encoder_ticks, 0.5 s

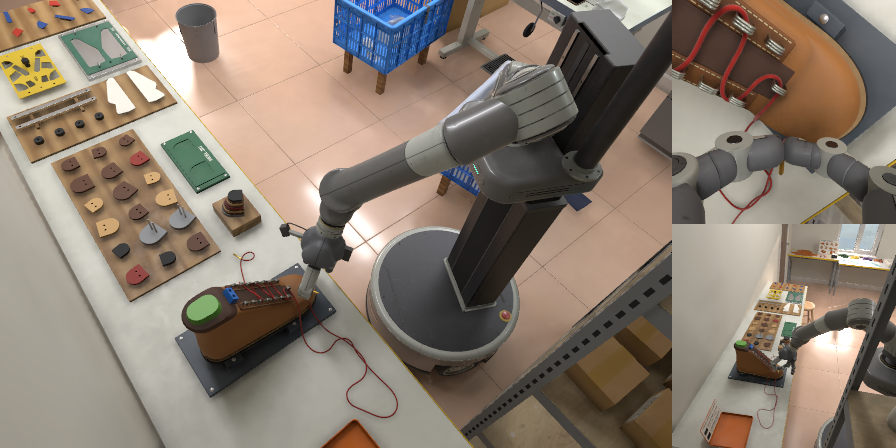R joints -60 52 -48 113 -72 -46 -102, 607 255 98, 32 28 -91, -42 -82 -40, 0, tips 0 -11 158, 30 105 171, 0 8 160, -30 106 171. Torso joints 866. Base. Camera 701 771 1128, -16 -55 -82, -98 21 5
1366,2638,1500,3336,1229,1529,884,0,0,-11,158,30,105,171,0,8,160,-30,106,171,866,0,0,2048

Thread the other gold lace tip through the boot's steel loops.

1424,2580,1591,3380,1321,1587,1200,0,0,-9,156,30,105,171,0,4,158,-30,106,171,866,0,0,2048
